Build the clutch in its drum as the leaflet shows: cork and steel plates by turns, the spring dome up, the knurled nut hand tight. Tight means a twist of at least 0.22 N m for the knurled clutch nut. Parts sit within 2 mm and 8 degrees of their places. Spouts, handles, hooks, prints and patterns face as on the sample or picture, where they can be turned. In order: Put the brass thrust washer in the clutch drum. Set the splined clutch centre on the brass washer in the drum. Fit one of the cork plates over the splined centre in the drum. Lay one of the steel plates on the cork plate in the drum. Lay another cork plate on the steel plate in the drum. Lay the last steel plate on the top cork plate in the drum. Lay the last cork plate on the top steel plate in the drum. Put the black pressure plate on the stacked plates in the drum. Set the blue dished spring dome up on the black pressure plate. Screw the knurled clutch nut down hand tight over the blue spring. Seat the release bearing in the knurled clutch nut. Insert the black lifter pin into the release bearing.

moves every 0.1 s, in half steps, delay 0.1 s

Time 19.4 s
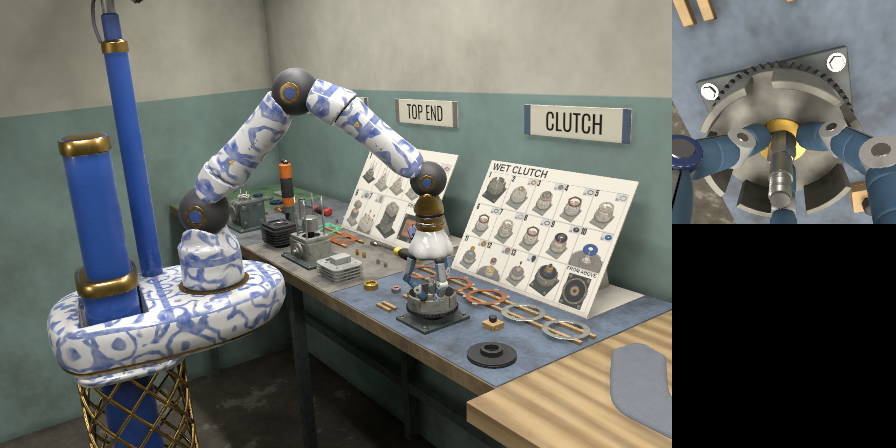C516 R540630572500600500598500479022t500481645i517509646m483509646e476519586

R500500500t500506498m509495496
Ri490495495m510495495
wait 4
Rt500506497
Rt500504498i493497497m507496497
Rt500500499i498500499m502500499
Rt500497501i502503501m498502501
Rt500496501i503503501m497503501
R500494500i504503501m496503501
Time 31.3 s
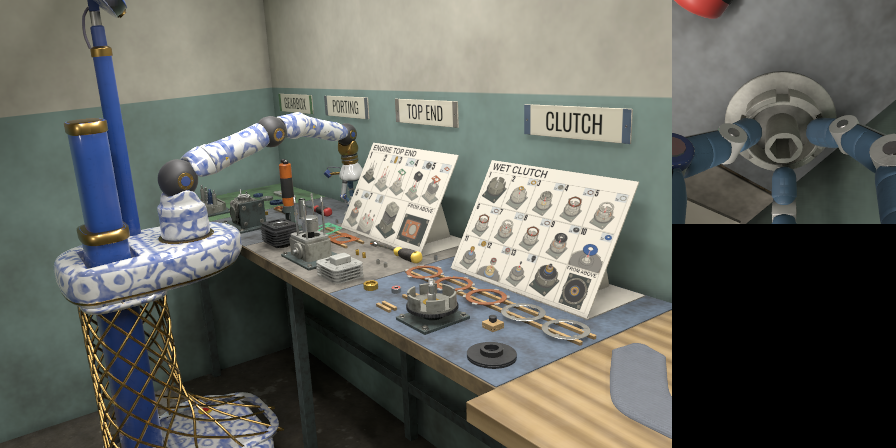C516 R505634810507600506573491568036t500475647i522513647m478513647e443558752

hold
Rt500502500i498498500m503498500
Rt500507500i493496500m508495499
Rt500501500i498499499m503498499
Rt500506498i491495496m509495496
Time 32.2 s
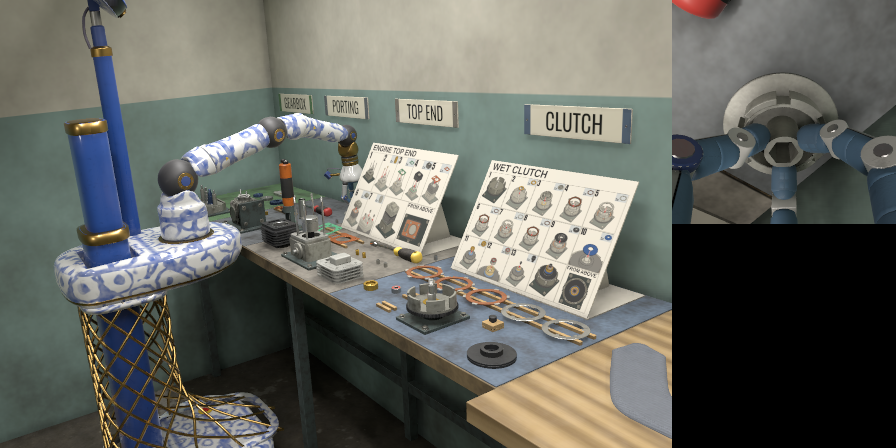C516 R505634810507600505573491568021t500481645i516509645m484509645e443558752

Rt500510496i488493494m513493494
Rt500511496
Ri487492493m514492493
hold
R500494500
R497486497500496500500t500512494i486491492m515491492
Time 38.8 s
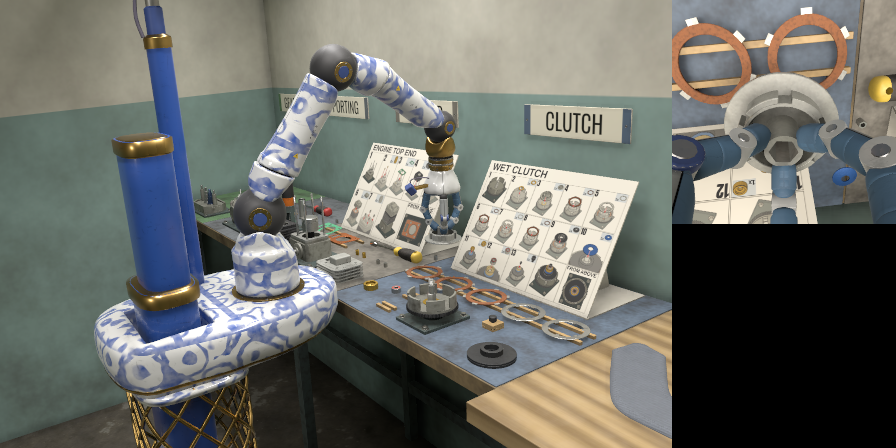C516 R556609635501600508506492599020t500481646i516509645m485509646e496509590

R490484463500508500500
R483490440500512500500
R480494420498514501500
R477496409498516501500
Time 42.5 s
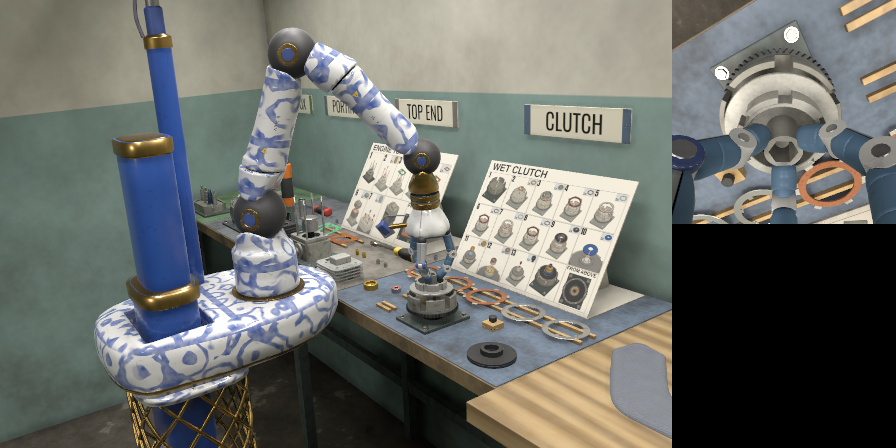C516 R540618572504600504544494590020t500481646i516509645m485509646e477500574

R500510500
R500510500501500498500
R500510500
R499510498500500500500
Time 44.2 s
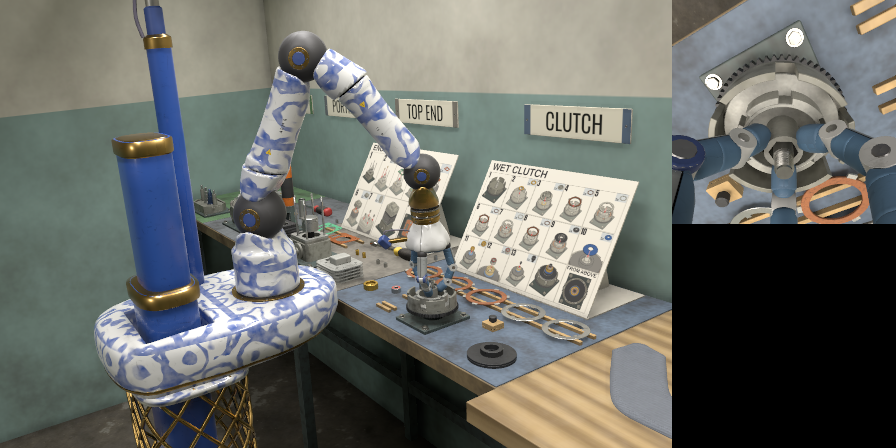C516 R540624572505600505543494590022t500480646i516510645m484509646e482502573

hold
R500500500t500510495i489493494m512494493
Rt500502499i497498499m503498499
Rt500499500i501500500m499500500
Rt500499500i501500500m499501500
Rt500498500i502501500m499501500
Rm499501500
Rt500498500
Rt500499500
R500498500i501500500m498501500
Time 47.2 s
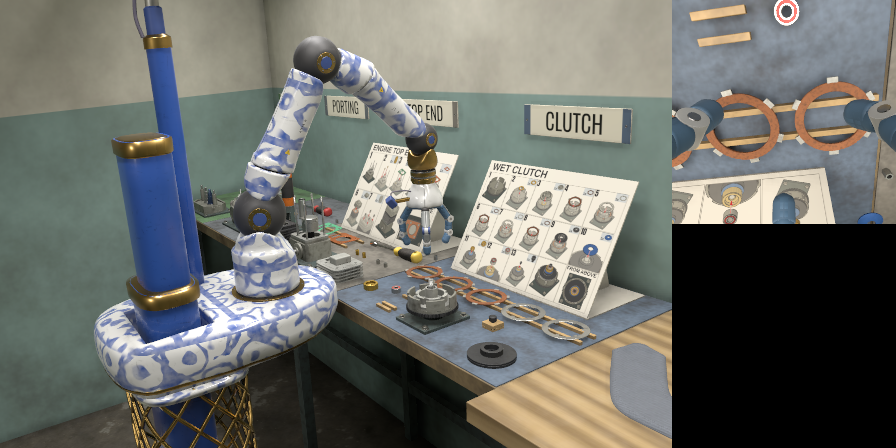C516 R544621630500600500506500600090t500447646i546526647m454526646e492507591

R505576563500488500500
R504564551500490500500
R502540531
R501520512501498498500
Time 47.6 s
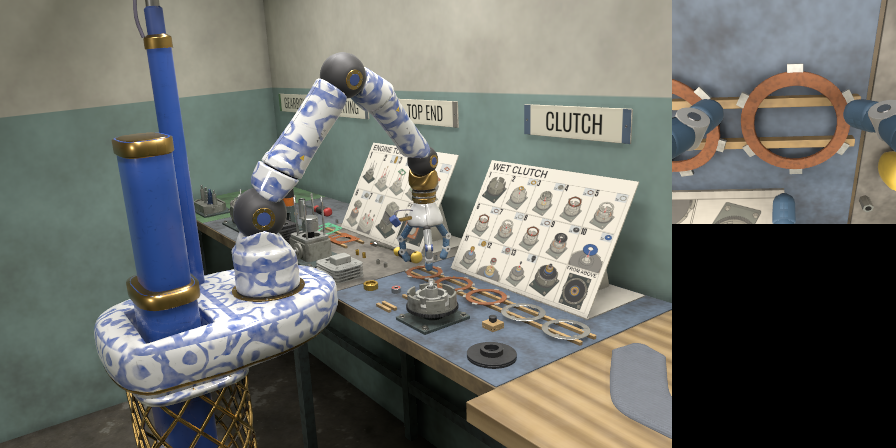C516 R545633639500600500500500600090t500447646i546526647m454526646e502515598

R501506502
hold
hold
R498500501500498500500
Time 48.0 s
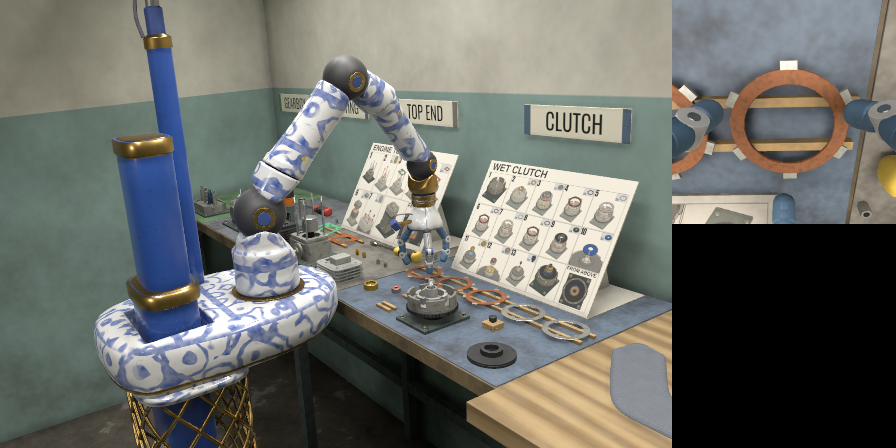C516 R545633639500600500500500600090t500447646i546526647m454526646e502515599

R496504501
R494508502
R494510502500498500500
R494512500
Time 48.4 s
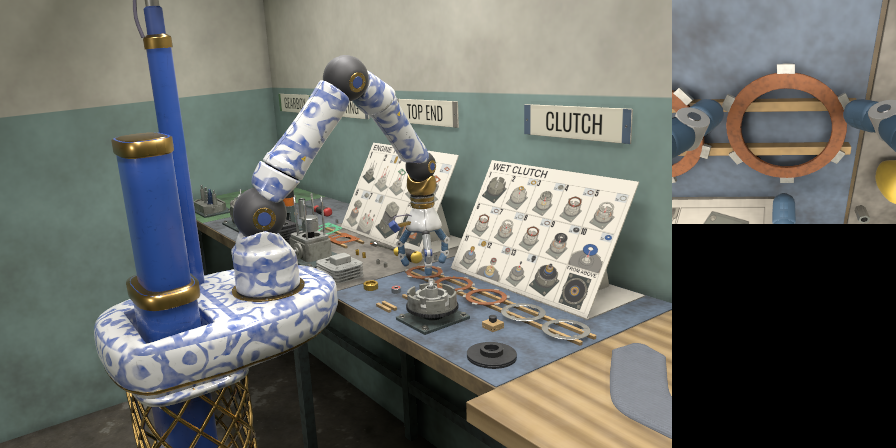C516 R544635640500600500498500600090t500447646i546526647m454526646e502515599

R496512499
R498510501
R500508500
hold
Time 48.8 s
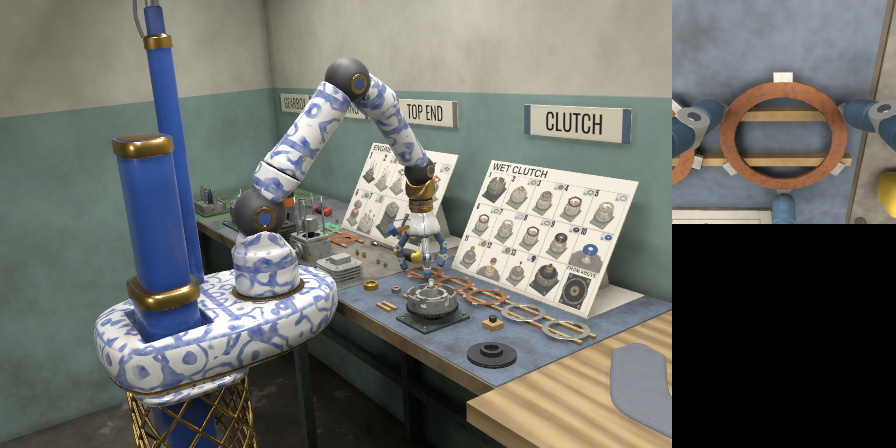C516 R543637640500600500498500600090t500447646i546526646m454526646e503516600

Ri501501500
Rt500503500i498499500m503498500
Rt500505500i496497500m505497500
Rt500505500
Rt500505500i495497500
Rt500500501i499500500m501500500
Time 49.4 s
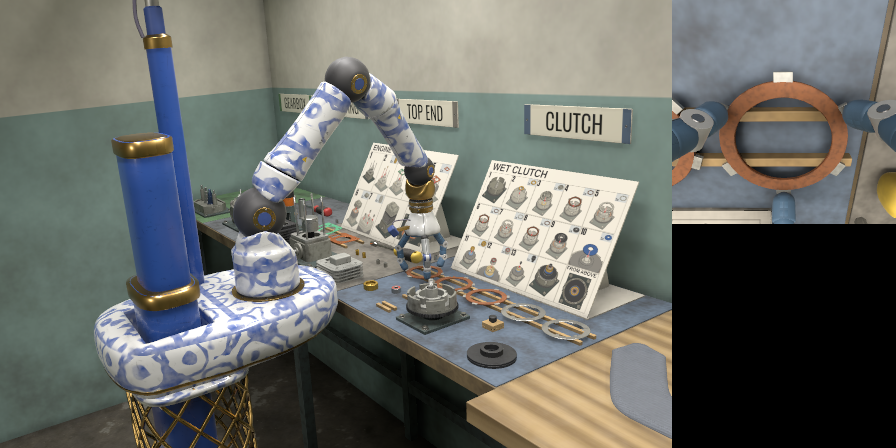C516 R543637640500600500498500600083t500452647i544525646m456525646e503516600

Rt500505500i493496500m508496500
Rt500510499i486492499m514492499
Rt500514497i481489497m520489497
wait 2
R500500500t500514498
R499492498
R501474496
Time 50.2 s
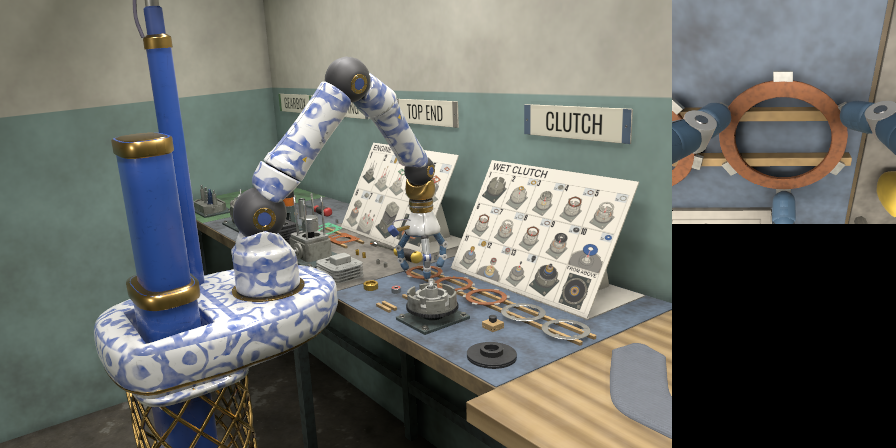C516 R543637640500600500498500600083t500452647i544525646m457525646e503516600

R499454488500502500500
R498434471500506500500
R497420453498510501500
R496422433499514502500
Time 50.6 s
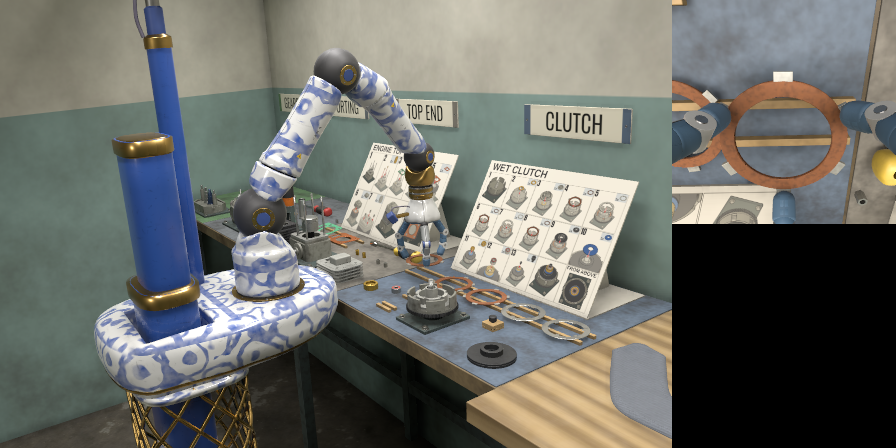C516 R543623634501600500502500600083t500452647i544525646m457525647e495509594

R495430421501518502500
R494448412500520500500
R494468410498520501500
R494486412499520502500
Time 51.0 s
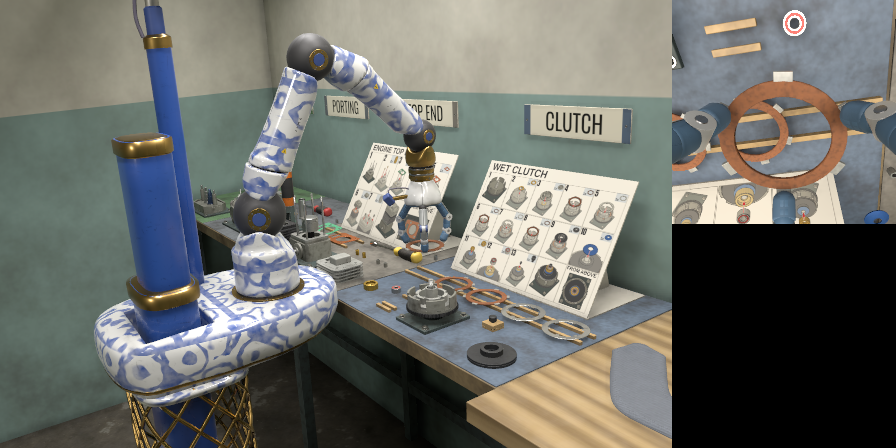C516 R542612615501600500516500599083t500452647i544525646m457525647e483502586

R496496412501520502500
R494498412500520500500
R494500410498520501500
R494500410498520501500
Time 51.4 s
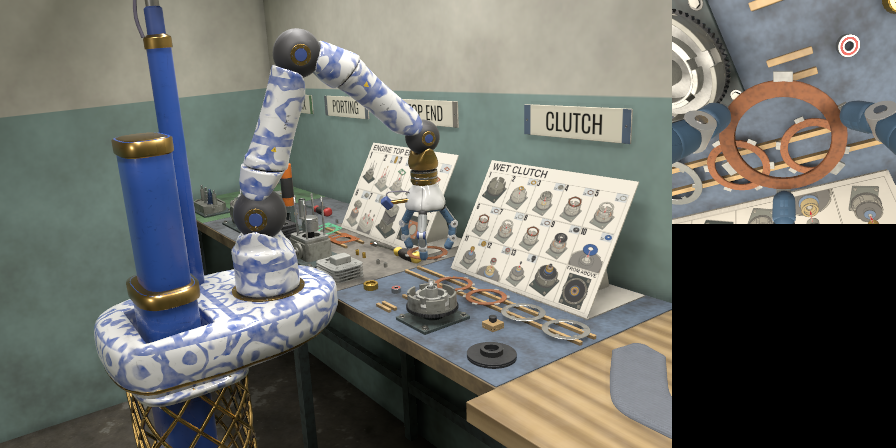C516 R541611596500600501531499595083t500452647i544525646m457525647e478500581

R494502412498520501500
R494512417498518501500
R495524422498516501500
R498536440500514500500
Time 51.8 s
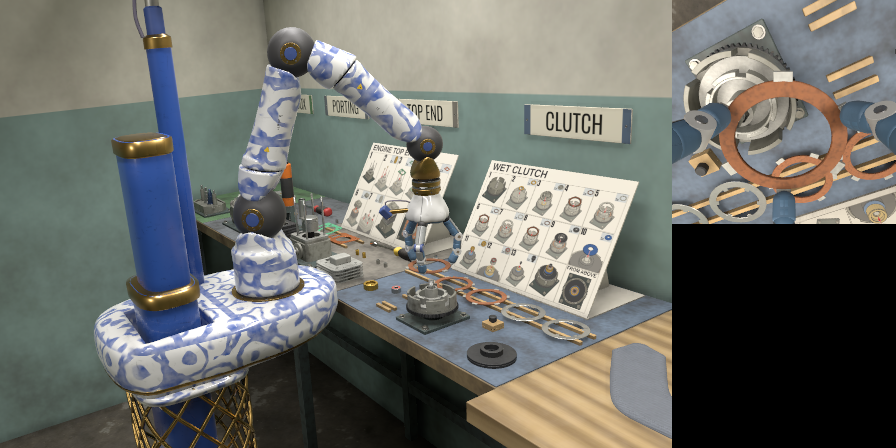C516 R540614578500600500544500590083t500452647i544525646m457525647e477500577

R497544459500510500500
R498534478
R499518490498502501500
R499508498
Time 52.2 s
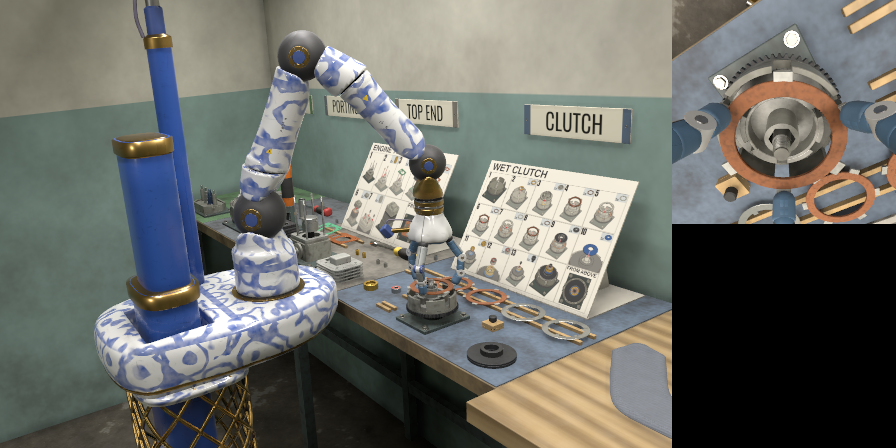C516 R540621572500600500548500588083t500452647i544525646m457525647e482502575

hold
hold
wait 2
R500502500
R500506500500502500500
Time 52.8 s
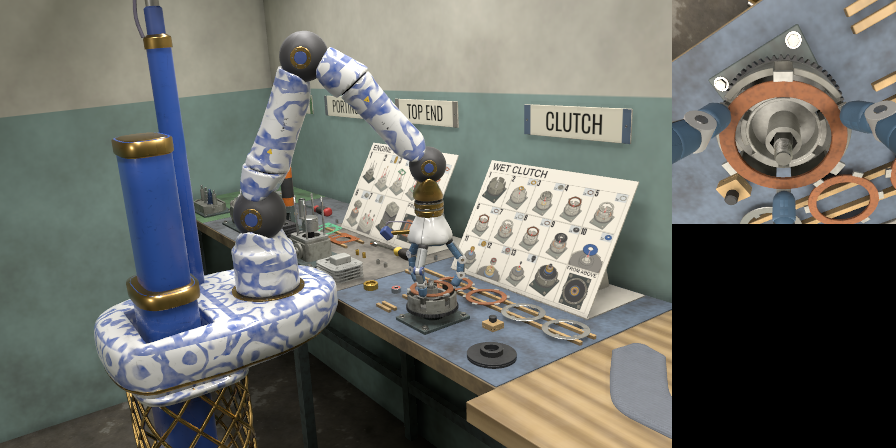C516 R540622572500600500548500588083t500452647i544525646m457525647e483502575

R500508500
R500510500
R500512500
R498512501
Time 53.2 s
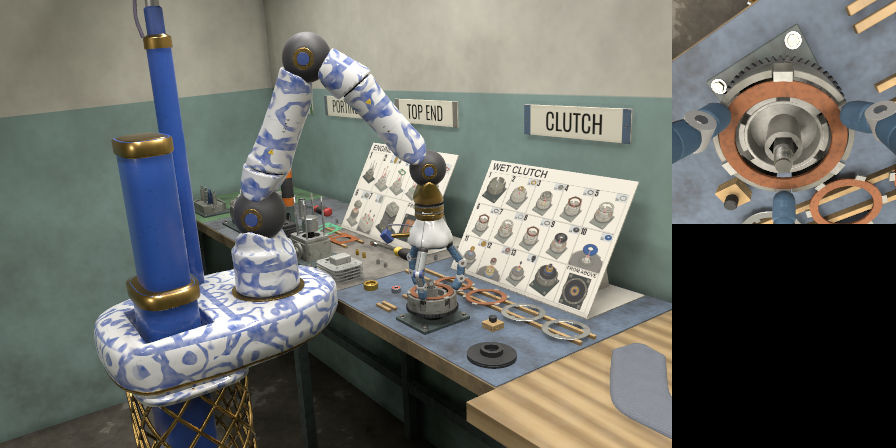C516 R540624572500600500549500587083t500452647i544525646m457525647e484503574

R498510501
R500510500
R500512500
R500512500
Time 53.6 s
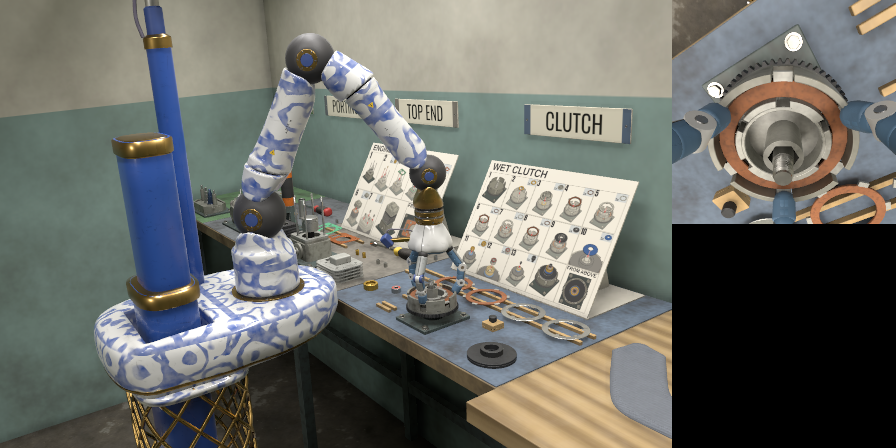C516 R540626572500600500549500587083t500452647i544525646m457525647e486503574

R500512500
R500510500
hold
hold
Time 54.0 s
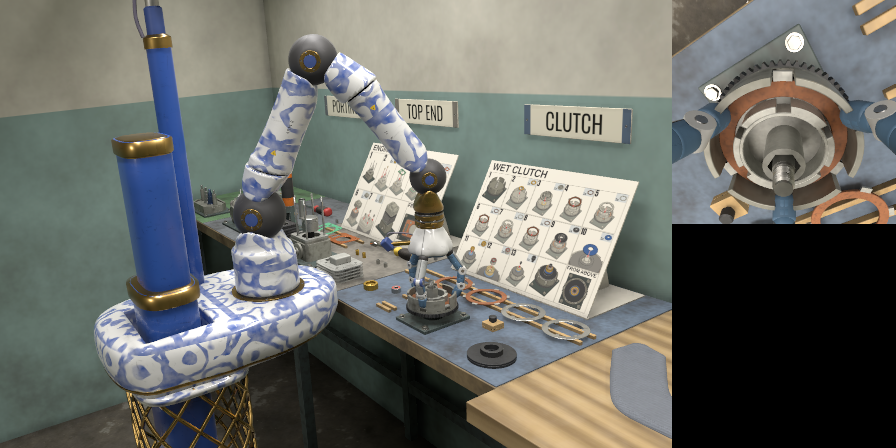C516 R540628572500600500549500587083t500452647i544525646m457525646e487504574

R500500500
hold
hold
hold
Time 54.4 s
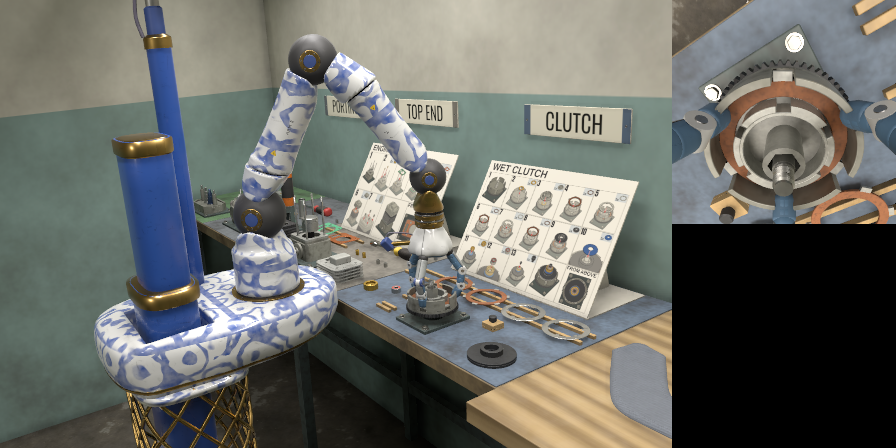C516 R540628572500600500549500587083t500452647i544525646m457525647e487504574

R500500500
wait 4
Rt500511499i485492498m515491498
Rt500503500i494497500m506496500
Rt500496500i501501500m498501500
Rt500494500i503503500m496502500
Rt500493500i504503500
Rt500493500m495503500
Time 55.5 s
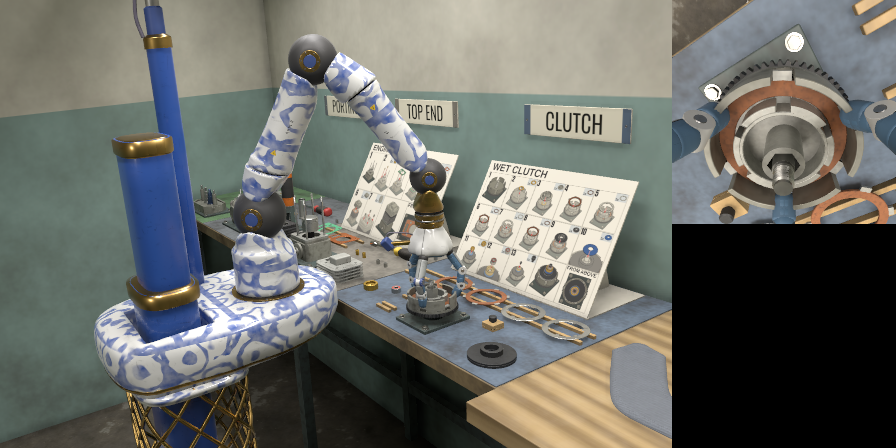C516 R540628572500600500549500587085t500449647i544525647m456525647e487504574

Ri504503500m495503500
Ri503503500m495503500
R500498500m495502500
R500492500t500501500m498501500
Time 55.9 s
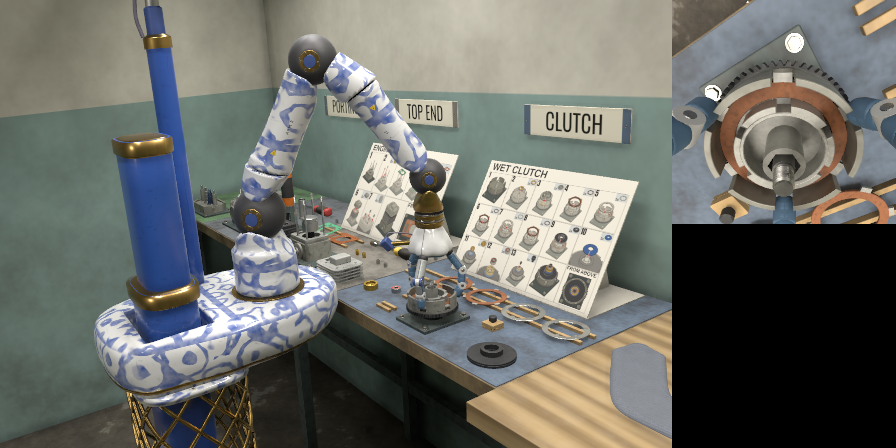C516 R540628572500600500549500587096t500444647i548528647m451528647e487504574

R502476499t500506500i494496500m507496500
R502456499t500511499i486492499m515491499
R511448495500496500500t500515499i480489498m520488498
R524452489500492500500t500516498i481489497m519489497
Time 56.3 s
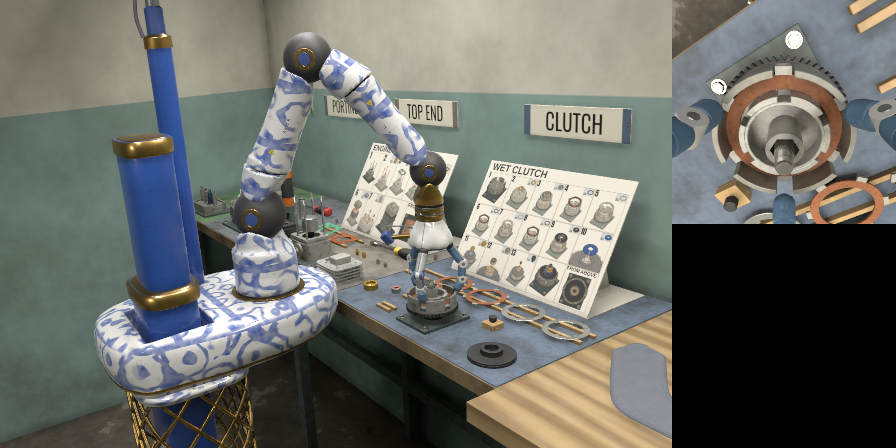C516 R540621572500600500548500588078t500451646i540523646m460523646e482501575

R544468479500486500500t500499501i504502501m496502501
R560484471500480500500
R573496465500476500500t500492501m488507502
R579500464500474500500
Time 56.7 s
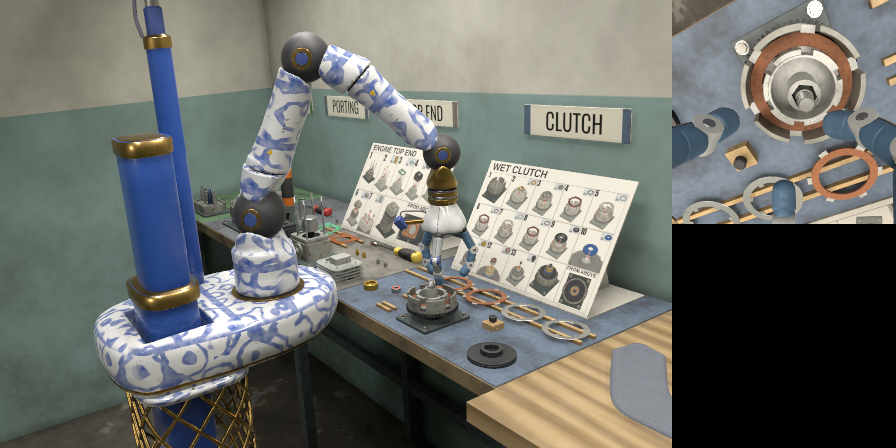C516 R553615566500600500535500594075t500454647i539523647m461522647e488504572

R581500463500472500500
R581500461499472498500
R582502461499472498500
R581504461499472498500
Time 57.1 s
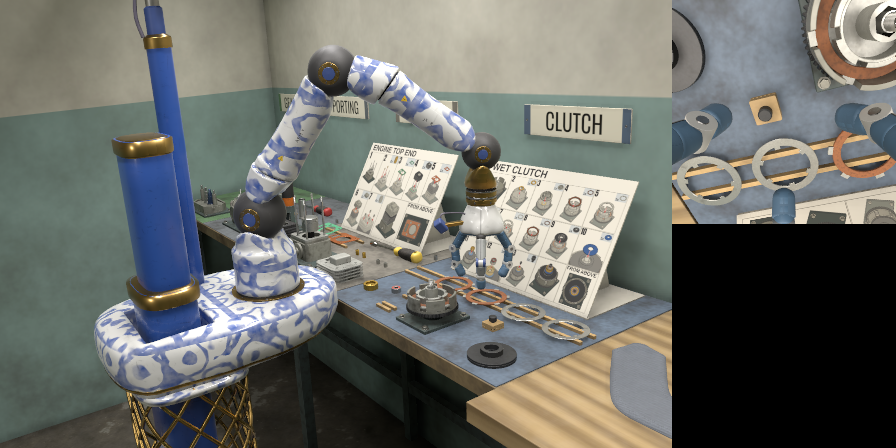C516 R568615559499600500517500599078t500453647i541523647m459524647e501513566

R581514461499472498500
R581526463499474498500
R581546463499474498500
R579564464499474498500
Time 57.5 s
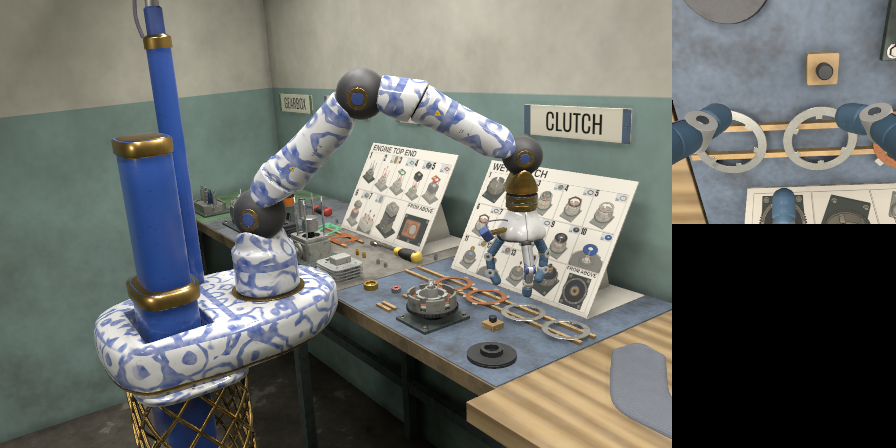C516 R586619550499600500497500600078t500453646i541523647m459524647e514528560

R568568469499476498500
R555560474499482498500
R535542484499488496500
R519524493499494496500
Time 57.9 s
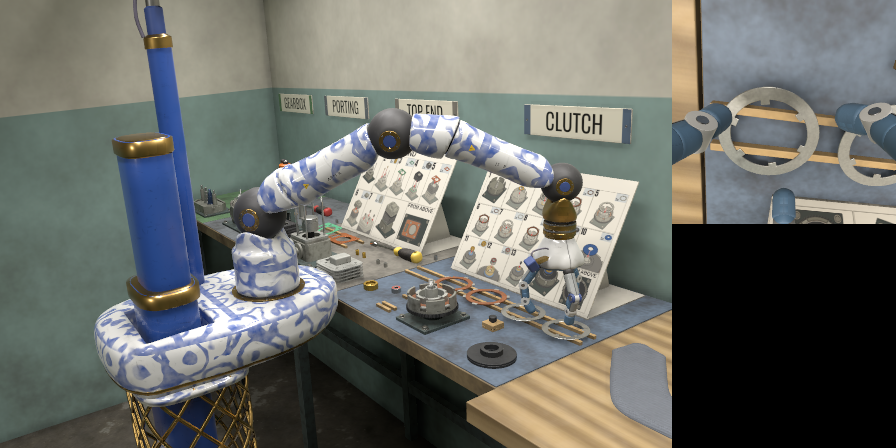C516 R599632544499600501481499598078t500453646i541523647m459524647e524545556

hold
R502502499
hold
R500500500
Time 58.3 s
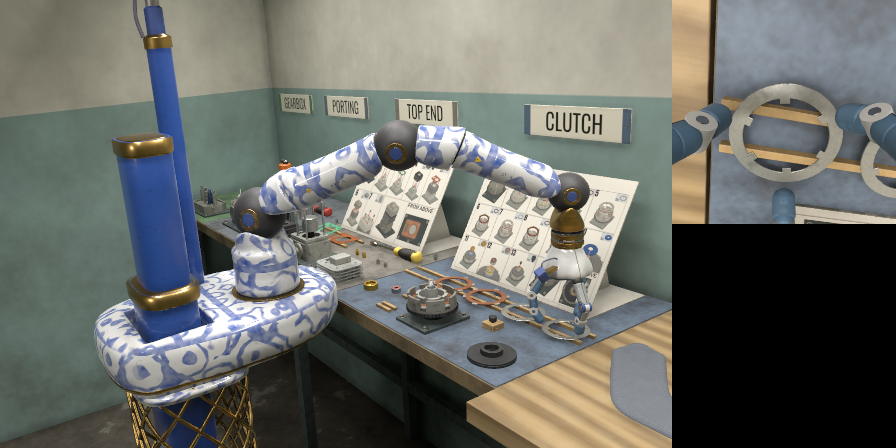C516 R601634543500600500479500598078t500453646i541523647m459524647e525546556

hold
R501500502
R501504504500498500500
R503506503
R504508505500498500500
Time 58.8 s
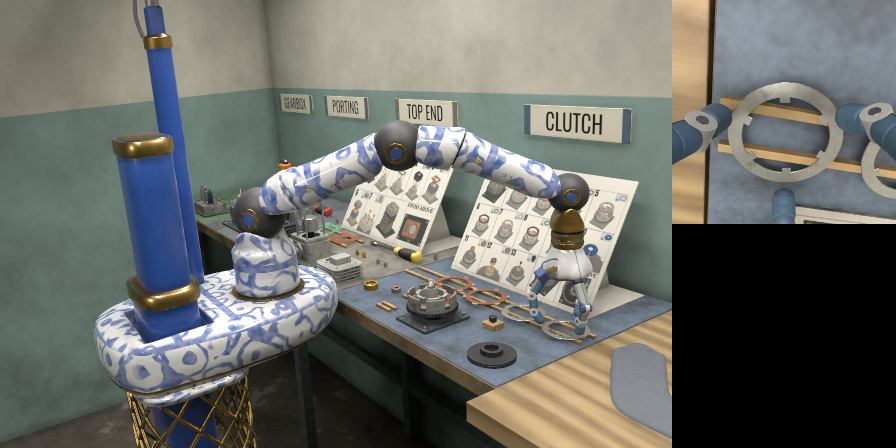C516 R601635544500600500479500598078t500453646i541523647m459524647e525547556

R503512503500498500500
R501512504
R501510502
R500508500
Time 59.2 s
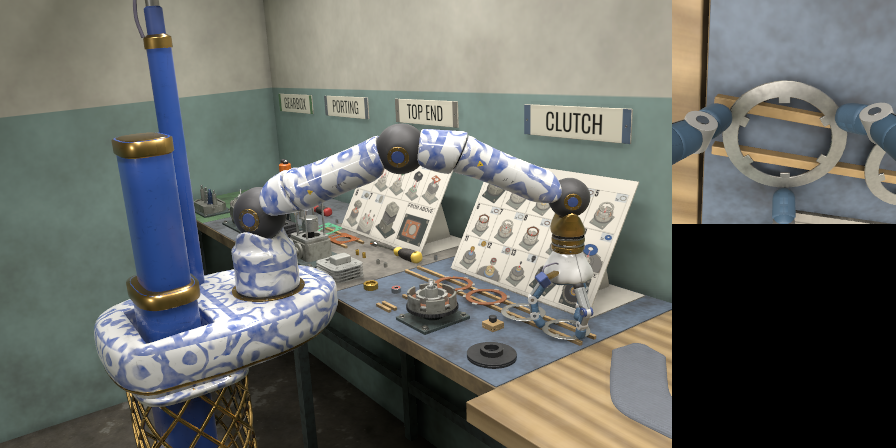C516 R602637545500600500478500597078t500453646i541523647m459524647e526548556

hold
R500504500
Rt500502500i499499500m502499500
Rt500505500i496497500m504497500
hold
Rt500505500m504498500
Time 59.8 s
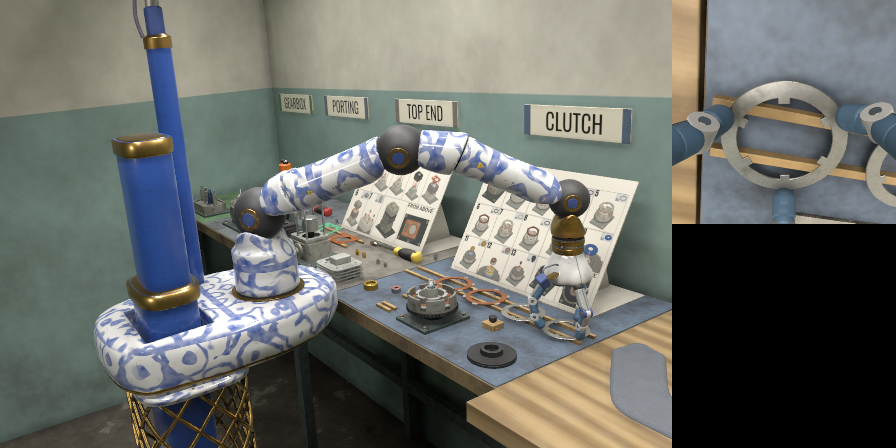C516 R602637545500600500478500597075t500456647i540523647m460523647e526548556

Ri495498500m505498500
Rt500501500i498500500m502499500
Rt500506499i491495499m508495499
Rt500511498i485491497m514492497
Rt500514496i481489495m518490495
hold
Rt500514497
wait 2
R500500500
R498492501
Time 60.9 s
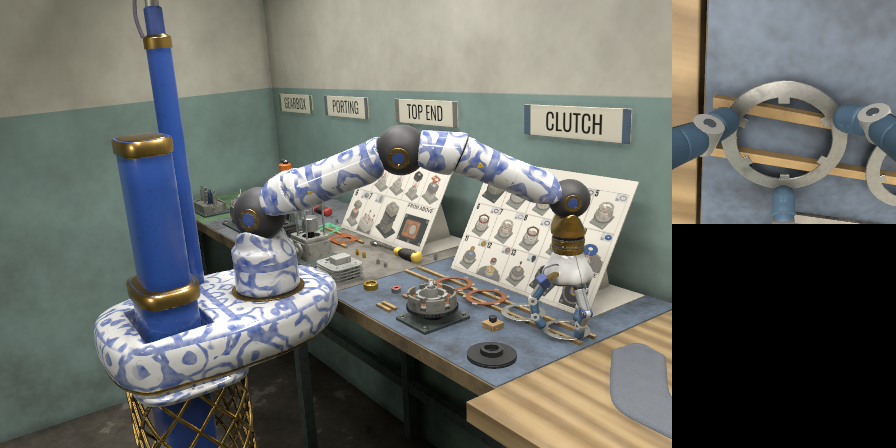C516 R602637545500600501478499598072t500458646i539522647m461522647e526548556

R494474502498498501500
R489450505
R473430514500496500500
R454418521500494500500
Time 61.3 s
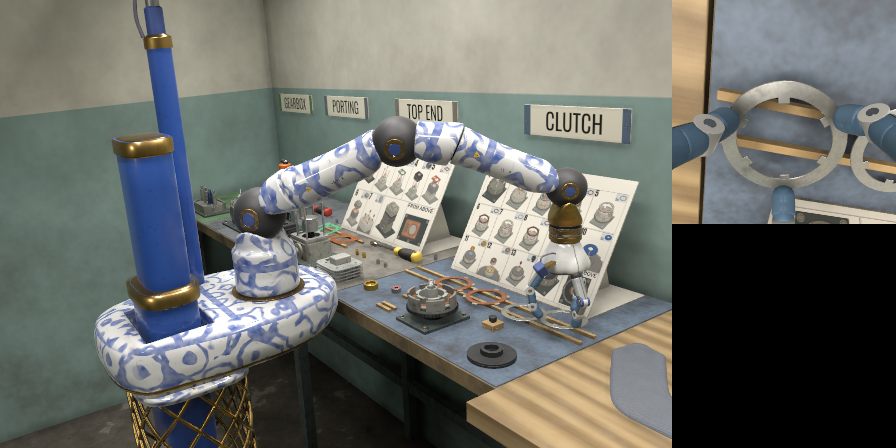C516 R599628546500600500476500597072t500458646i539522647m461522647e522540557

R435420528500490500500
R424432533502488501500
R418452535502488501500
R416470536501488502500
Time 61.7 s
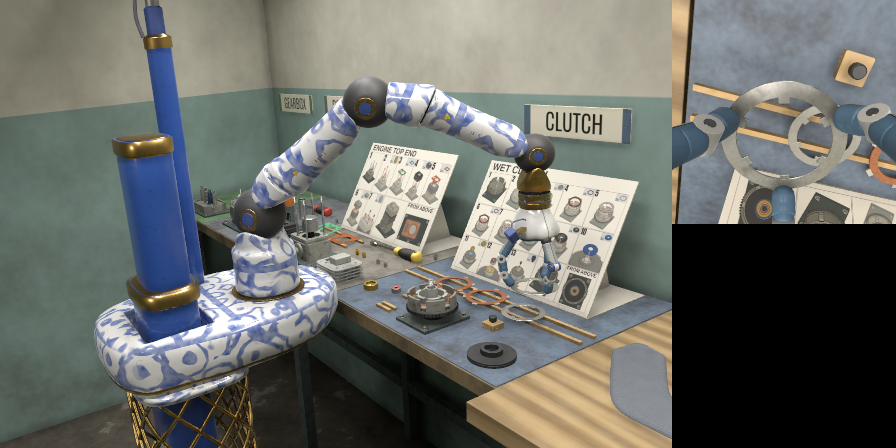C516 R583614553501600500468500595072t500458646i539522647m461522647e508521560

R417486538501488502500
R417496538501488502500
R417500538501488502500
R415498538501488502500
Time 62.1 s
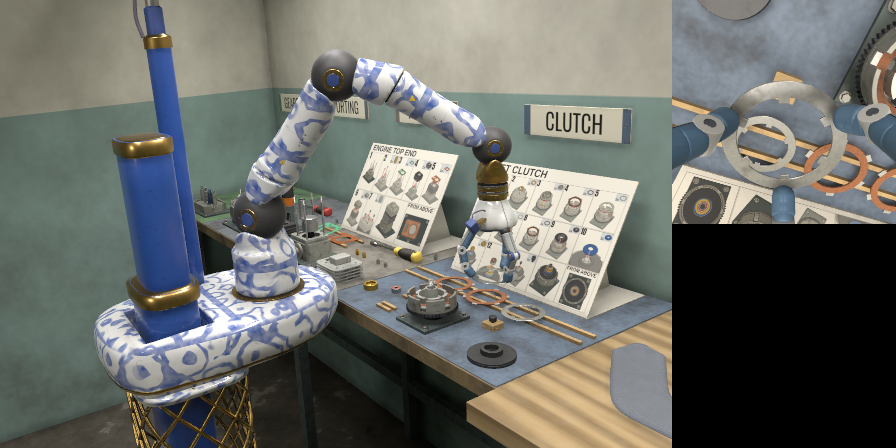C516 R563612562501600500459501591072t500458646i539522647m461522647e494509565

R415498536501488502500
R418502535501488502500
R423510536501488504500
R432522531501490504500
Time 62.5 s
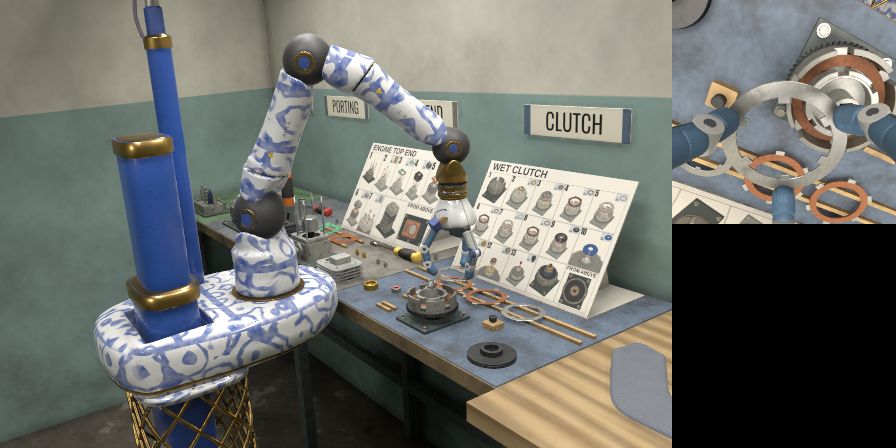C516 R548613568501600499452501588072t500458646i539522647m461522647e482502570

R450536522502494501500
R467542515502496499500
R484534509
R495520504
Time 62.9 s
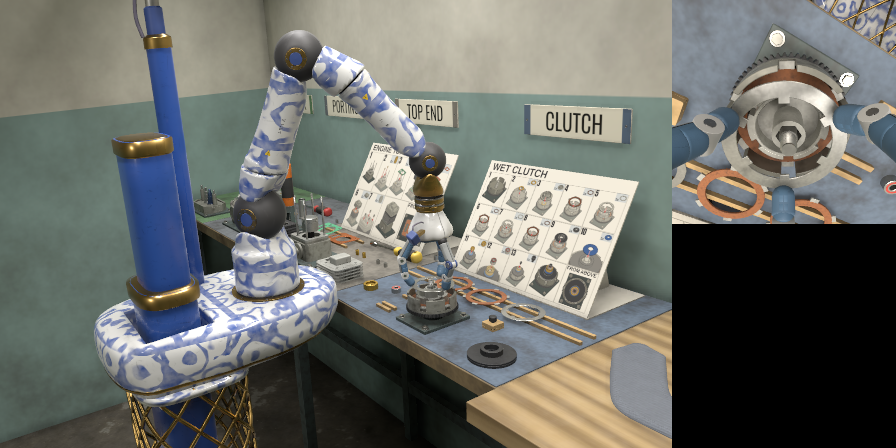C516 R540621572501600500449500586072t500458646i539522647m461522647e481502571

R498508501
hold
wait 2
R502500499
R502502499
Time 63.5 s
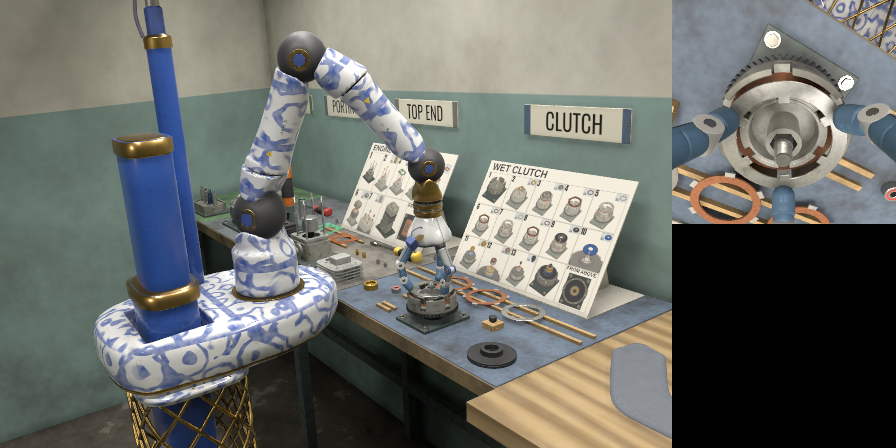C516 R540622572501600500449500586072t500458646i539522647m461522647e482502570

R500504500
R500508500
R500510500
R500510500
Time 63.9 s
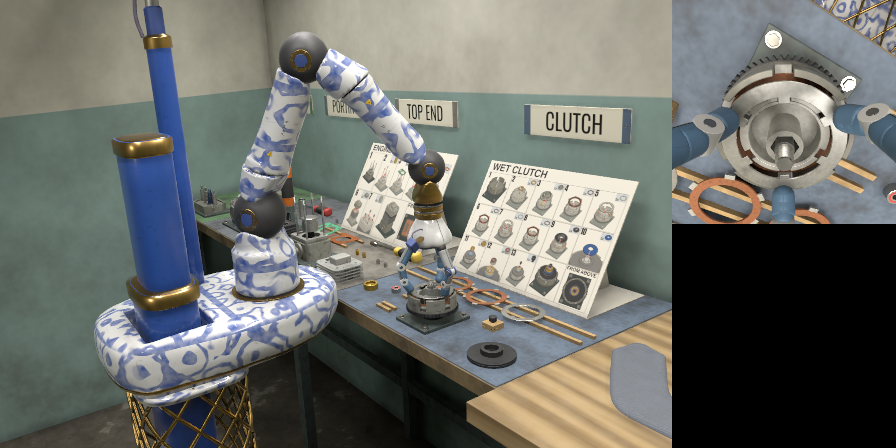C516 R540624572501600500449500586072t500458646i539522647m461522647e483503570

R498510499
R498512499
R500512500500498500500
R500510500
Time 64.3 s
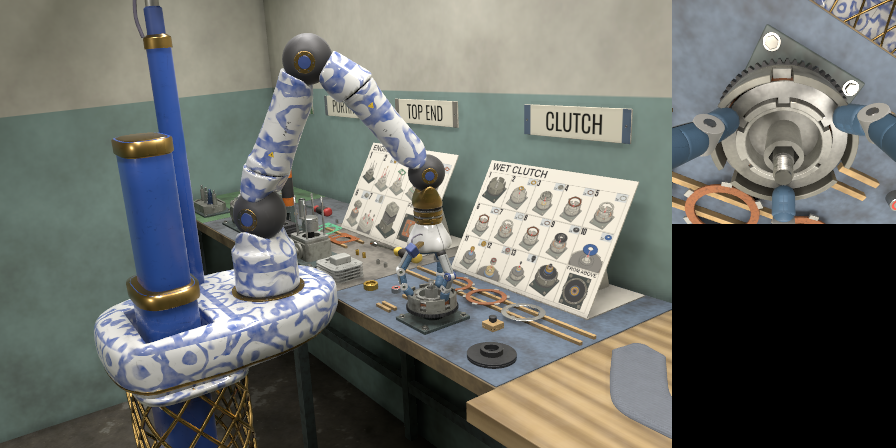C516 R540626572500600500448500585072t500458646i540522647m462522647e485503569

R500512500
hold
hold
hold
R500500500
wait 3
Ri482490496m517491496
Rt500507499i488494498m511494498
Rt500498500i498499500m501500500
Rt500493500i503502500m496503500
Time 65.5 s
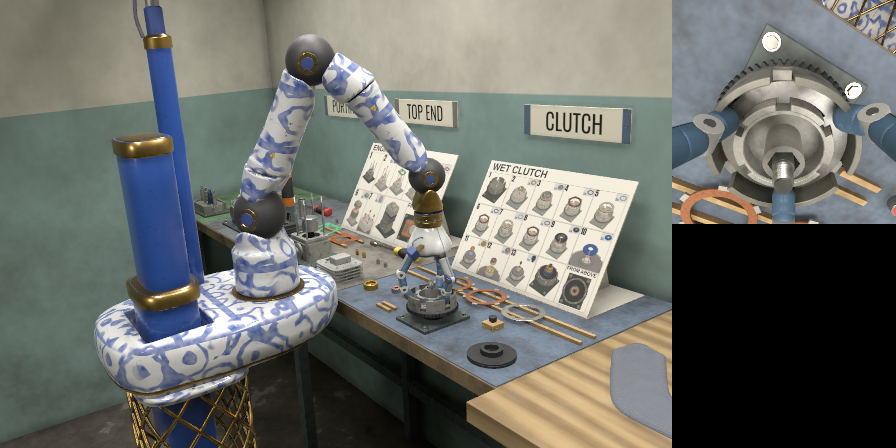C516 R540627572500600500448500585072t500458647i540522647m461522647e486504569

Rt500492500i504503500m495503500
Rt500491500i504504500m495504500
Rt500492500i504504500m495504500
Rt500494500i504504500m495504500
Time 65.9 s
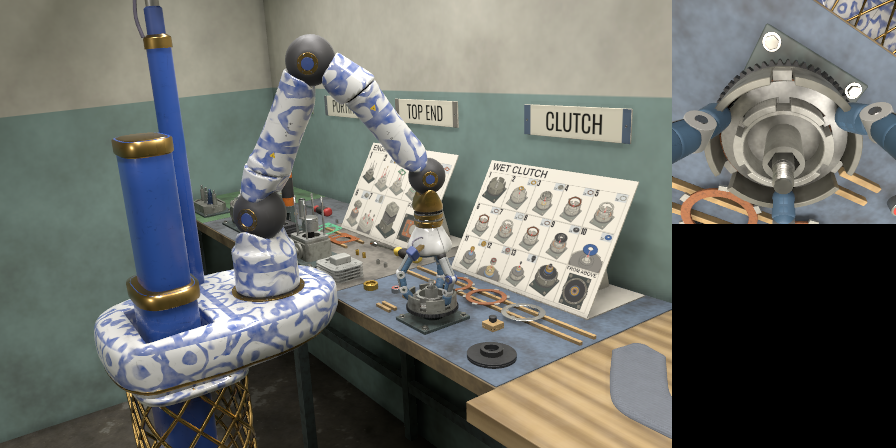C516 R540627572500600500448500586081t500450646i541523647m459524647e486504569

R500498500
R500494500i504503500m496503500
R500486500t500498500i503503500
R501468502t500501500i498499500m502499500
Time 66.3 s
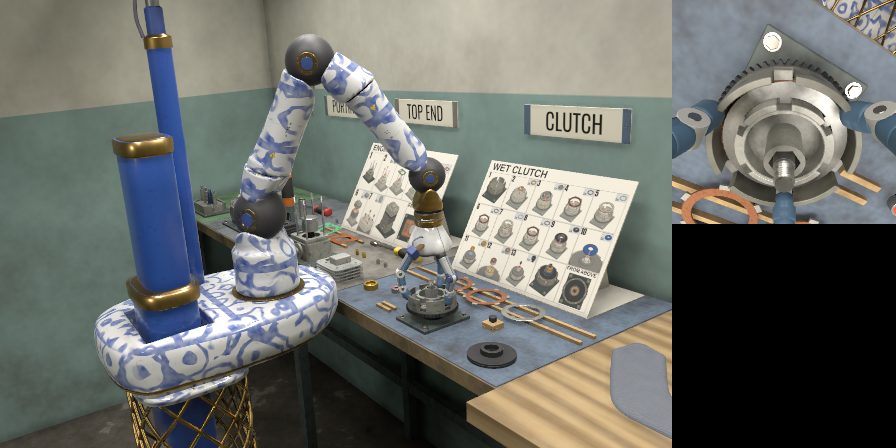C516 R540625572500600500448500586089t500446646i545526647m455527647e485503569

R502460506t500504500i495498500m504497500
R508468514500494500500t500503500i497498500m503498500
R515482531501486502500t500499500i502501500m499501500
R525492551501478502500t500497500i505502500m496502500
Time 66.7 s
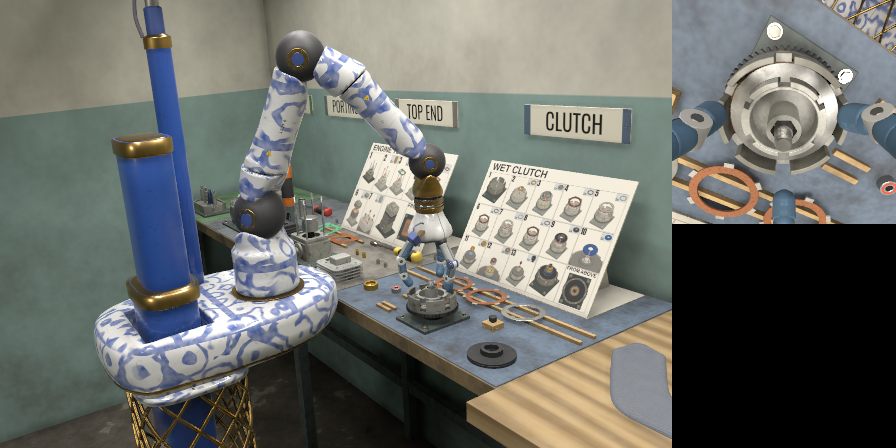C516 R541619575500600500444500583083t500449646i542524647m458525647e482502571

R531498566500472500500m496502500
R535500575500466500500
R537502581500464500500i501501500
R537506581500464500500
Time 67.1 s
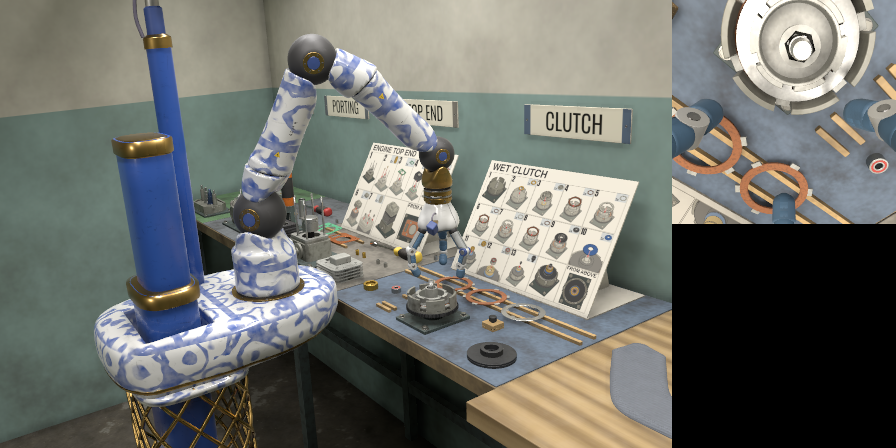C516 R548619591499600500426500567090t500447646i546526647m454526647e489505574

R535514582501466498500
R535532580501466498500
R533548576500468500500
R530554562500474500500
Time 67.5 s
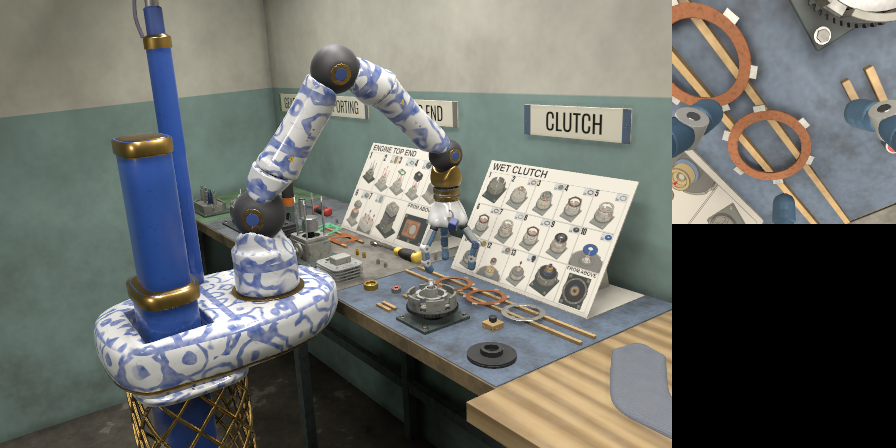C516 R557627610499600499410499544090t500446646i546527647m454526647e501512579

R521550546501480498500
R511532524501488498500
R505516511
hold
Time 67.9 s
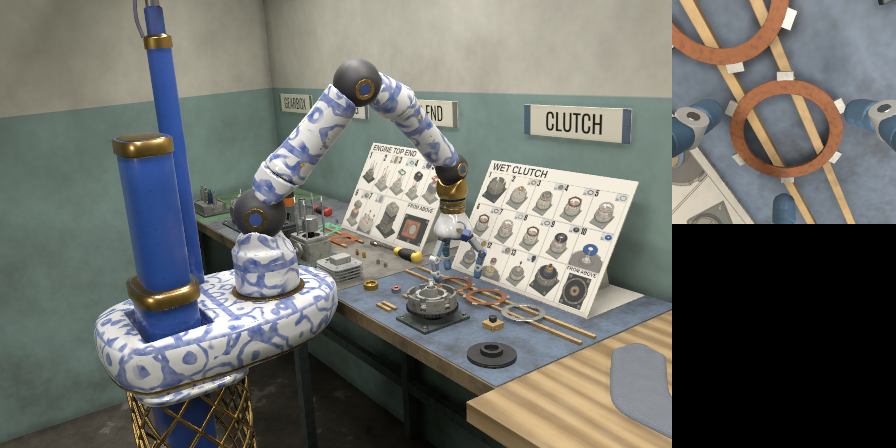C516 R559633615500600500407500537090t500446646i546527647m454526647e508517582

hold
R499500498
hold
R500502500500498500500
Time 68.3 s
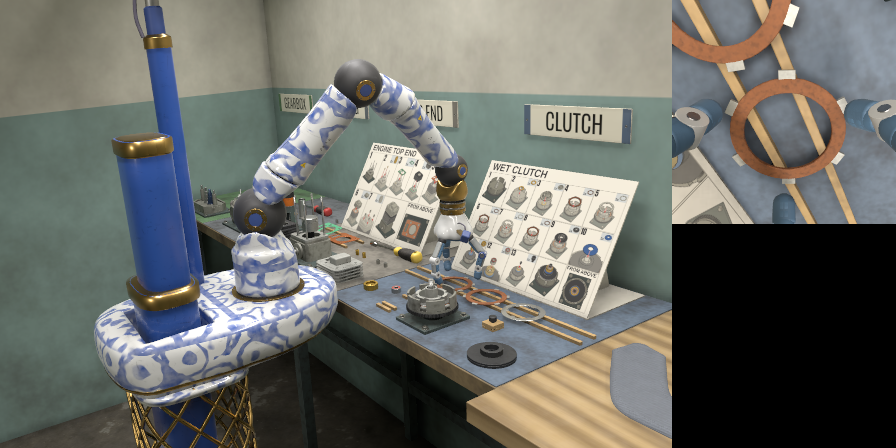C516 R559633615500600500407500537090t500446646i546527647m454526647e508517582

R498504501
R496510501500498500500
R496514501500498500500
R497516503500498500500
